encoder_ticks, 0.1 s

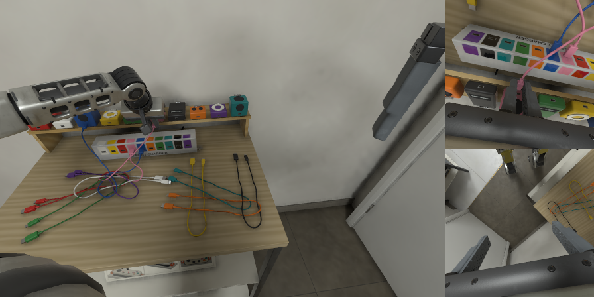R joints 133 34 -95 109 -50 97 -105, 326 -103 392, 0 0 -100, 0 100 0, 110. L joints 61 73 -67 95 57 -69 58, 506 472 129, 42 26 -87, -53 85 0, 11. Torso joints 464. Base. Head 25 42. Camera 116 35 504, 67 31 -67, 42 -91 0
3563,2439,968,3283,1479,3154,857,110,2741,2880,1287,3133,2694,1262,2709,11,464,0,0,2048,2332,2527

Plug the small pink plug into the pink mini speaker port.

3563,2439,968,3283,1479,3154,857,110,2742,2878,1288,3125,2697,1265,2702,0,464,0,0,2048,2331,2527
